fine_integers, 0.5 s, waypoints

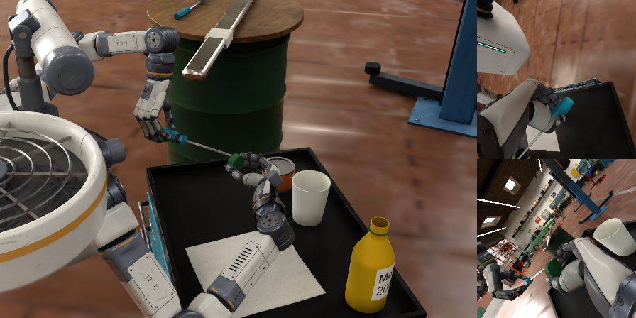R 431 -83 1114, -19 98 -1, 98 19 0, 30, tips 16 23 124, 24 68 126, 4 68 125, -10 40 59, -21 40 54. L 368 126 1114, 40 -16 -90, 92 8 39, 18, tips 15 -28 124, 21 -62 126, 4 -60 126, -13 -54 120, -28 -57 109. Camera -227 -941 1829, 51 67 -54, 80 -59 3
43056,-8300,111431,-10747,-12992,-10644,3003,1595,2304,12434,2419,6830,12568,421,6785,12492,-966,3976,5904,-2110,3952,5382,36800,12581,111409,18721,19721,2331,1835,1525,-2785,12395,2119,-6240,12622,391,-6001,12551,-1268,-5368,11997,-2800,-5691,10946

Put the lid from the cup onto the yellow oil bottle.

43920,-11483,112596,-10882,-13361,-10481,1532,1963,6276,10753,2107,4604,11838,485,4783,11623,-971,4082,5675,-2108,4051,5242,36783,12578,111425,18716,19718,2329,366,1931,-6472,10792,1956,-3264,11214,431,-5340,12259,-1276,-5245,11995,-2794,-5688,10947
